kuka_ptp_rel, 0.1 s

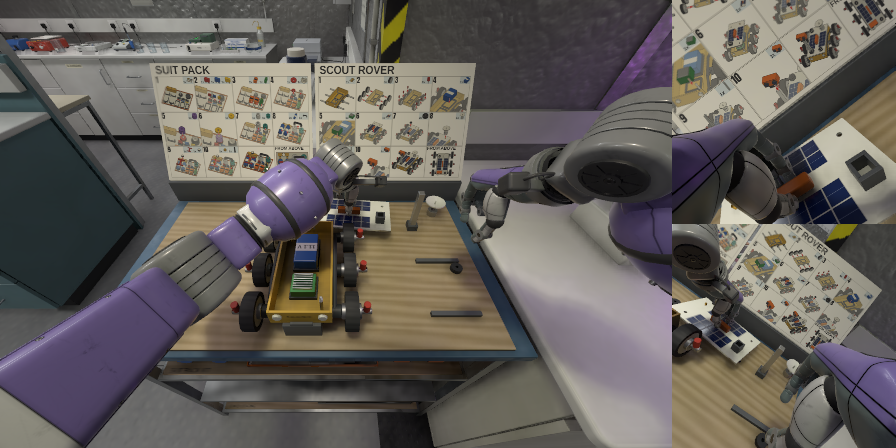R joints 67 58 -27 132 53 -97 48, 458 -230 1030, 0 0 -100, 100 2 0, 19, tips 15 24 124, 16 71 125, 7 44 74, -10 40 66. L joints 84 3 -54 63 24 -71 41, 659 -35 896, 0 -3 -100, -99 11 -1, 9, tips 15 -34 124, 23 -58 125, 6 -58 125, -10 -42 57. Torso joints 436. Base. Head 0 45. Camera 166 0 1322, 71 0 -70, 0 -100 0

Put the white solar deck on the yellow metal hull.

R: PTP_REL {A1 -0.06, A2 0.01, A3 -0.01, A4 0.00, A5 -0.03, A6 0.05, A7 0.00}
L: PTP_REL {A1 1.74, A2 1.01, A3 -0.30, A4 1.55, A5 2.75, A6 -1.22, A7 -1.46}
L: GRIP(0.0)
